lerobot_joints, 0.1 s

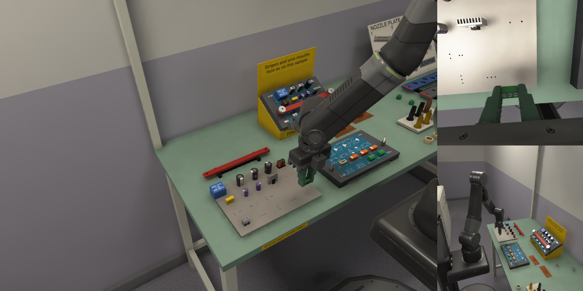R joints -46 30 114 0 36 47, 346 208 67, 0 0 -100, -1 -100 0, 22. Torso joints 506. Base. Camera -99 684 693, 72 -33 -61, -48 -88 -8
{"j1.pos": -46.5, "j2.pos": 30.2, "j3.pos": 113.6, "j4.pos": 0.2, "j5.pos": 35.9, "j6.pos": 46.8, "grip.pos": 20, "t1.pos": 505.7, "forward.pos": 0.0, "left.pos": 0.0, "turn_left.pos": 0.0}

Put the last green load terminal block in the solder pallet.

{"j1.pos": -39.9, "j2.pos": 27.5, "j3.pos": 118.6, "j4.pos": -0.3, "j5.pos": 33.8, "j6.pos": 40.7, "grip.pos": 0, "t1.pos": 505.7, "forward.pos": 0.0, "left.pos": 0.1, "turn_left.pos": 0.0}
